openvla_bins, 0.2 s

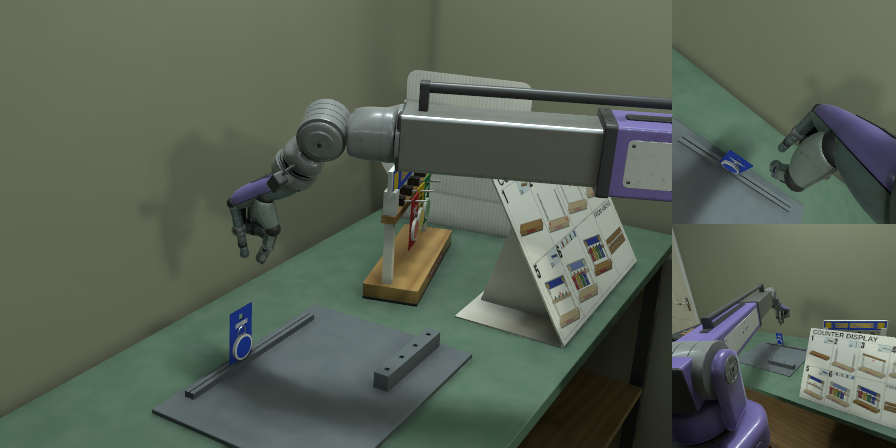R -122 41 1308, -3 93 37, -84 -22 49, 1, tips 15 33 122, 16 63 122, 6 36 86, -9 31 78, -18 32 70. Base. Camera 697, 2 -93 -36

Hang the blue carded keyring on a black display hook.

122 149 128 127 129 126 4 128 128 128 128 128 128 128 128 128 128 128 128 128 128 128 128 128 128
